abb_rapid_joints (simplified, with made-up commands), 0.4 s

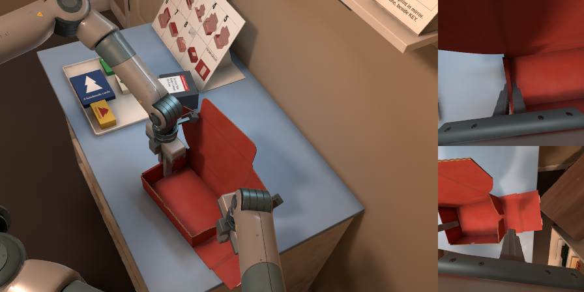R joints 85 65 -96 115 -89 69 -110, 531 -317 876, 4 25 -97, -36 -90 -25, 0. L joints 95 8 -121 90 -85 59 -102, 584 -14 792, 0 0 -100, -5 -100 0, 9. Torso joints 690. Base. Camera 106 -643 1900, 47 42 -78, 74 -67 8
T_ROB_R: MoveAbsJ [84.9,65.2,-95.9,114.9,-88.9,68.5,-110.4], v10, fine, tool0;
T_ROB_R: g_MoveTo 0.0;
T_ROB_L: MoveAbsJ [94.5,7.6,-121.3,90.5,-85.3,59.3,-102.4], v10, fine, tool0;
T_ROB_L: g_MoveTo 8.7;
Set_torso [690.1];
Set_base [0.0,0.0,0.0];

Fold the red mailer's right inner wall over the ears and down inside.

T_ROB_R: MoveAbsJ [74.5,71.7,-93.7,89.5,-61.0,62.5,-131.1], v300, fine, tool0;
T_ROB_L: MoveAbsJ [94.5,7.8,-121.3,90.5,-85.2,59.3,-102.6], v10, fine, tool0;
T_ROB_L: g_MoveTo 4.8;
